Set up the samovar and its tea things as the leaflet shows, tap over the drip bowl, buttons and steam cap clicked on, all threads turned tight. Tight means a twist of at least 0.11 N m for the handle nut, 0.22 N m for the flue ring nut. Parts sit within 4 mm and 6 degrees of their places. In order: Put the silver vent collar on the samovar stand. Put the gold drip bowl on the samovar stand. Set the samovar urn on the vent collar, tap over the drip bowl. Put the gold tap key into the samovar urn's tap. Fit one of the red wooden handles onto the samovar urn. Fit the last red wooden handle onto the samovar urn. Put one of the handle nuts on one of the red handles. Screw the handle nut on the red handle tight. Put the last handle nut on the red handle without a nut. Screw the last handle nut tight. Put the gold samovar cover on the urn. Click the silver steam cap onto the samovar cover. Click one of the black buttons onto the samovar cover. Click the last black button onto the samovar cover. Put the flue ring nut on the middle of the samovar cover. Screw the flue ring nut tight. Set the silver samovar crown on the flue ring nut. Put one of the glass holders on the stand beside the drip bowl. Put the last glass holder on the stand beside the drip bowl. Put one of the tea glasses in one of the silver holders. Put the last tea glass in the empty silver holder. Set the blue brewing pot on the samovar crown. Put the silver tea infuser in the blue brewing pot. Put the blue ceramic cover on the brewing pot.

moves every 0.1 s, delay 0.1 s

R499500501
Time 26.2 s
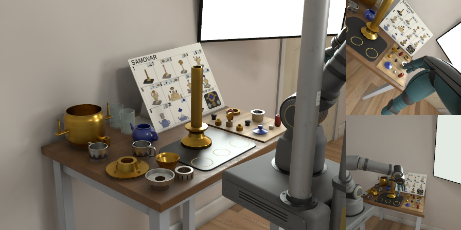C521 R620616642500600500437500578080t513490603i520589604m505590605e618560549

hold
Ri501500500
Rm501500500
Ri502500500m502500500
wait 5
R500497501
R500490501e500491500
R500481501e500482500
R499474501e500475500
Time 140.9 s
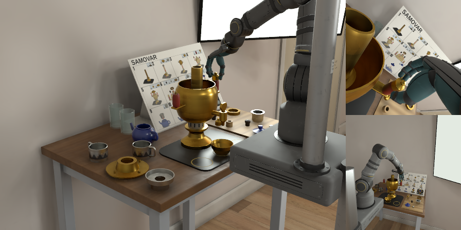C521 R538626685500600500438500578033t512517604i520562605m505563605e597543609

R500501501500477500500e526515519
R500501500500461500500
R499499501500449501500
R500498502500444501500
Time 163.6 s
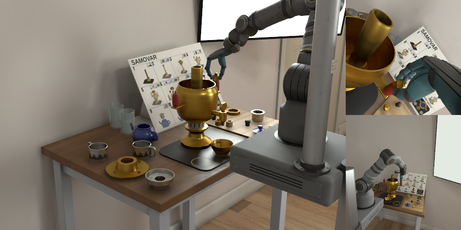C521 R538626684500600499421501561016t509525604i520551605m506556606e605548615

R500499501501539500500t507519494m499488495
R500497501501522501500t507521493i499495499m499487495
Rt504519493m499487495
Rm499486494
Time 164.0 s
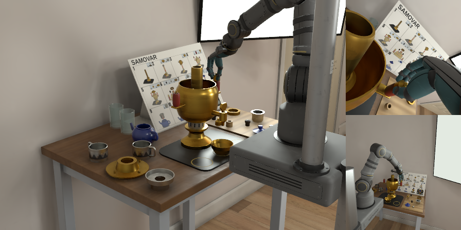C521 R538626684499600499446500584013t513527604i520548604m505556606e593542606

Rt502519493
hold
Rt496515494i499498499m500486494
R502498503t497510496m500490496
Rt499503499i500499500m500497499
Rt500499500i500501500m500501500
Rt500499500i501502500m500502500
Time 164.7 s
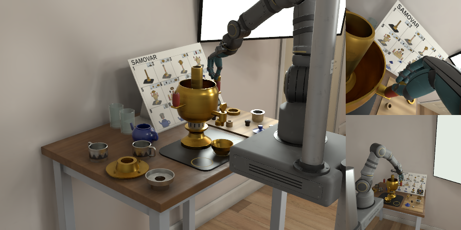C521 R538626684499600500447500585008t518529604i519546603m504554605e592542606

Rt499499500i500503500m500502500
Rt499499500i500503500m500503500
Rt497494500i500509501m500506500
Rt494486500i501517501m500511500
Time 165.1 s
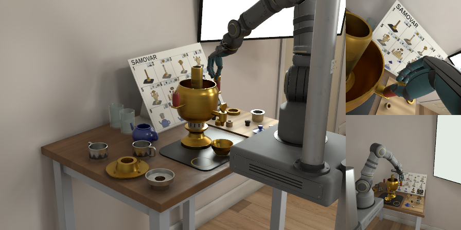C521 R538626684499600500447500585015t519526604i520550604m505557606e592542606

Rt493483500i500517501m501509500
Rt494487500i500511501m501505500
Rt498495500i500503500
Rt500501500
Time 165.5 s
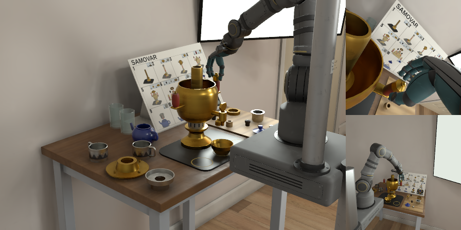C521 R538626684499600500447500585042t513511604i520567605m505567606e593542606

Ri500499500
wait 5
R500501500
hold
hold
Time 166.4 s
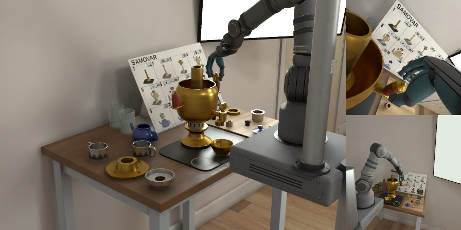C521 R538626684499600500446500584041t513512604i520566605m506567606e593542606

hold
R501500501t500503500i500497500m500496500
Ri500498500m500498499
R501500501t500509500i500496500m500496499
Rt500504500i500496500m500496500
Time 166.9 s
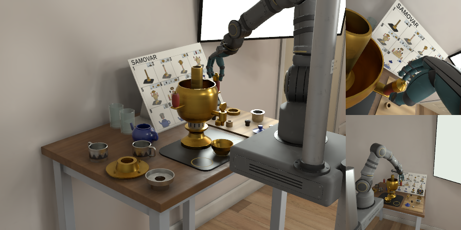C521 R538626684499600500446500584036t513516604i520564605m505564605e593542606

Rt500508500i500491500m500491500
Rt500510500i500488500m500489500
Rt500503500i500498500m500499500
Rt500509498i499496499m500497499
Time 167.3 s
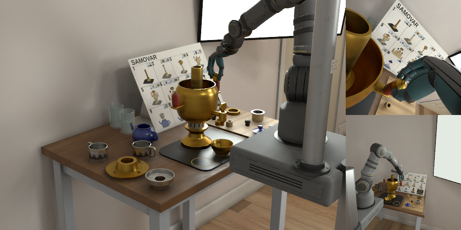C521 R538626684499600500446500584019t513523604i520555606m506556605e593542606

Rt501514495i499495497m499494497
Rt501515495
R500499501t501514496i499493498m500492497
R500499502500499500500i499494499e505501503
Re505502503
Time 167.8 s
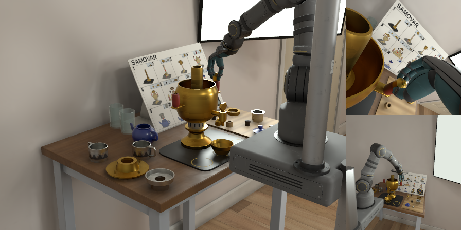C521 R538626684499600500446500584017t513526604i520554604m505556605e593542606

hold
Rm499493498
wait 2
Rt500507498i500497499m500497499
Rt500501500i500501500m501500500
Rt500499500m501501500
Rt500499500i500502500m500502500
Rt500498500i500502500m500502500
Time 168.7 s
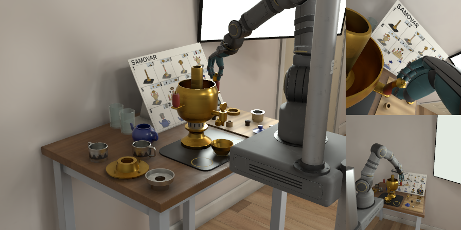C521 R538626685499600500446500584020t514523604i520555605m506557605e594543607

Rt500498500i500503500m500503500
Rt499493500i500506500m500505500
R499500500
hold
Rt500498500i500502500
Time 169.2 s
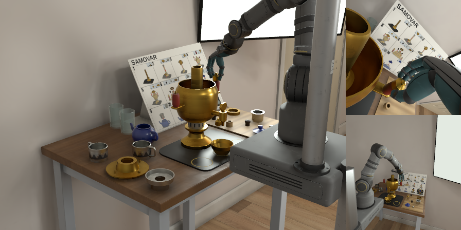C521 R538626685499600500446500584030t513518604i520561605m506561605e594543607

R500492500
R500479500
R500466500
R500460501
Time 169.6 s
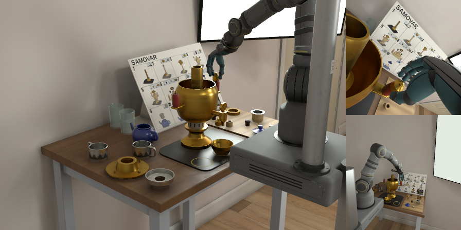C521 R538622684499600500446500584034t513516604i520562605m506562605e594541604

R500466501
R500481501
R500493500
hold
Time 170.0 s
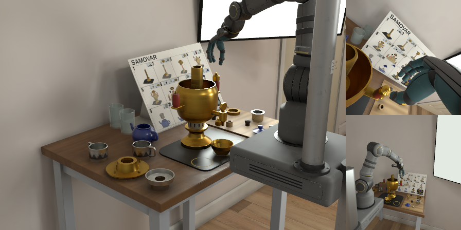C521 R538611684499600500446500584034t513516604i520562605m506562605e594540601

hold
hold
B501496500
B505486500
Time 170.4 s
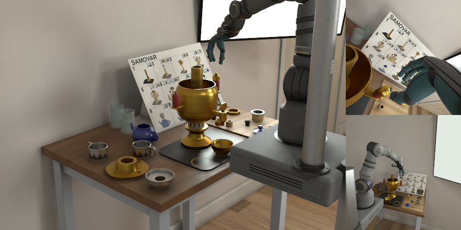C521 R538611684499600500446500584034t513516604i520562605m506562605e594540601

B510471500
R501501504500500500500 B514458499
B517449499
B518446500
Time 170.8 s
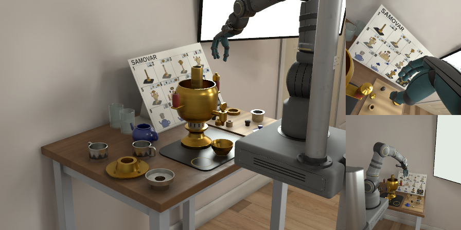C521 R546611700499600500446500584034t513516604i520562605m506562605e601540616

B518448500
B515455499
B511467499
B506482500
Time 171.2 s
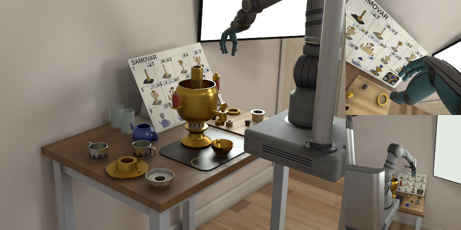C521 R554611718499600500446500584034t513516604i520562605m506562605e608540631

hold
hold
hold
hold
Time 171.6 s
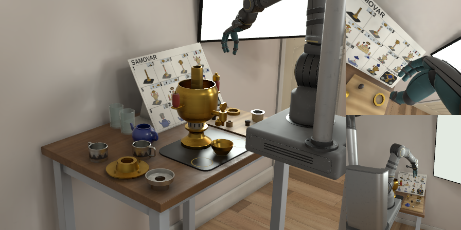C521 R555611720500600500446500584034t513516604i520562605m506562605e610540636

hold
hold
R500500500500499500500t500499500i500501500m500501500
R499499500500495500500t500498500i500502500m500502500
R498500498500489500500
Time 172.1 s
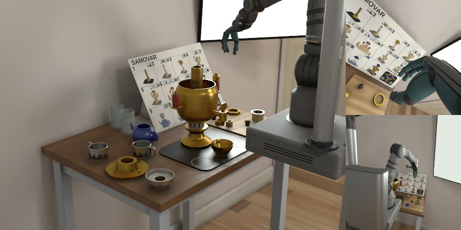C521 R555611720500600500444500583035t513516604i520563605m506563605e611540636

R496509496500484500500
R494521495500480500500
R492531494500478500500
R492536493500478500500
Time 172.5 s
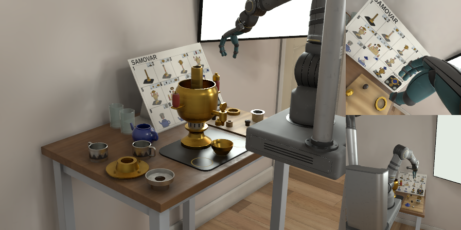C521 R553617718500600500427500568037t513514604i520564605m506564605e617543643

R492539493500478500500
R492540493500478500500
R493541493500478500500
R492541493500478500500
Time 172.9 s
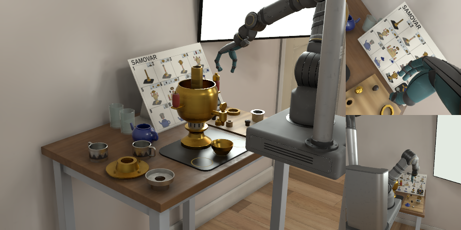C521 R550632715500600500410500544037t513514604i520564605m506564605e624552655

R493541494500478500500
R493541494500478500500
R493541494500478501500
R493541493500478501500e502538526
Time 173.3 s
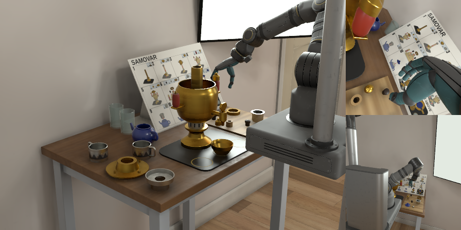C521 R548645713500600500402500521037t513514604i520564605m506564605e627562664

R493541493500478500500
R493539493500478500500
R494537494500478500500
R495534495500478500500
